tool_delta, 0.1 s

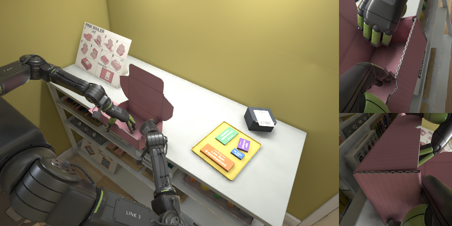R -25 718 643, 39 74 55, -76 -8 65, 5, tips 14 36 123, 21 56 124, 5 57 124, -13 59 121, -27 60 109. L -186 722 661, -9 100 -3, -99 -9 -12, 96, tips 15 12 123, 21 -104 125, 5 -106 125, -13 -107 122, -28 -103 103. Base. Camera 1565, 4 67 74, 100 -7 0

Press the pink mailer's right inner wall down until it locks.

R499500500498506500495t502513495i500495498m500498499r500499500l500500500 L502504506495501499500t500500500i500498499m501499501l499500499 B500500500
